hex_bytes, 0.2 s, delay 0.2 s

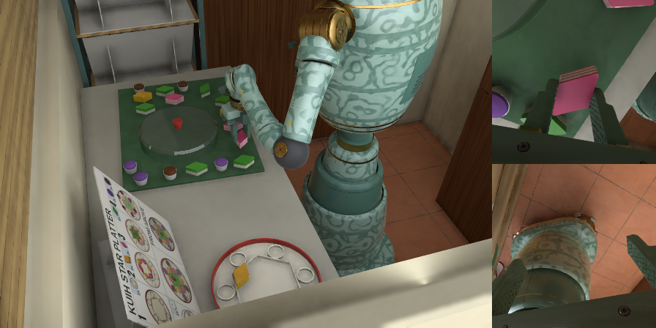R 229 1042 1610, -1 100 -1, 56 1 83, 110. L -15 971 1201, 0 100 0, 90 0 44, 35. Base. Camera 1034, 0 67 74, 100 0 0

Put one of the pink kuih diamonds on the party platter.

8008008008008008000005E56DE7D98017FB728B68800800800
